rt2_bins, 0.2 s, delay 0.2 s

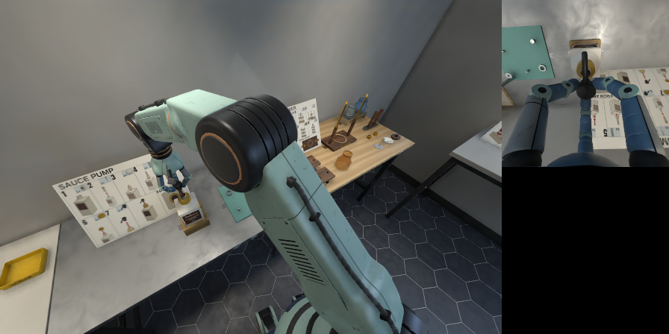R 499 312 278, -1 0 -100, 36 93 0, 23, tips 0 -19 146, 18 10 147, -16 10 146. Base. Camera 47 185 795, 64 -21 -74, -31 -95 0

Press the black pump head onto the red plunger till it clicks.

0 128 128 121 128 128 128 241 128 128 128 129 128 128 128 128 128 128 128 128
